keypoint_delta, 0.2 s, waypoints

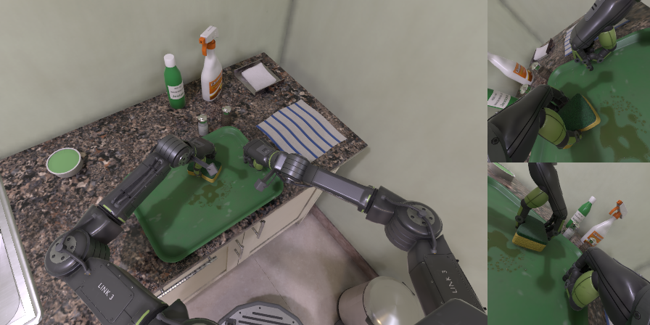R 62 769 493, -21 95 24, -62 -32 72, 0, tips 21 44 80, 17 48 125, 6 44 74, -10 40 66, -22 39 60. L -73 761 466, -1 100 -1, -48 -1 -88, 45, tips 16 -11 124, 21 -72 125, 4 -70 125, -13 -66 122, -27 -66 110. Camera 1694, 6 84 53, 100 -7 0

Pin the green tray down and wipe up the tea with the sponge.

R500505500501501499501501500t500500500i500499500m500500500r500500501l500500501 L524501505508500514493500487t499492500i500503500m500501499r500502499l500500500
